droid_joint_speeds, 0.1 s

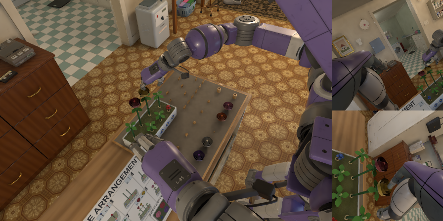R joints 101 24 -82 86 54 -63 12, 617 -21 257, 27 -25 -93, 68 73 0, 33, tips 15 14 125, 13 81 126, 7 44 74, -10 40 66. L joints 104 116 -52 124 125 -52 -6, 341 350 501, 40 -27 -88, -83 29 -47, 96, tips 15 12 123, 21 -106 124, 4 -106 125, -13 -107 122. Torso joints 486. Base. Camera 223 503 909, 33 -52 -78, -88 -46 -7

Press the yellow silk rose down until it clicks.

[0.04, 0.00, 0.03, 0.02, 0.03, -0.05, 0.00, 0.67, 0.000, 0.000, 0.000, 0.000, 0.000, 0.000, 0.000, 0.000, 0.000, 0.000, 0.000, 0.000, 0.01, 0.02, 0.00, 0.01, 0.01, 0.00, 0.00, 0.00, 0.000, 0.000, 0.000, 0.000, 0.000, 0.000, 0.000, 0.000, 0.000, 0.000, 0.000, 0.000, 0.001, 0.000, 0.000, 0.00]
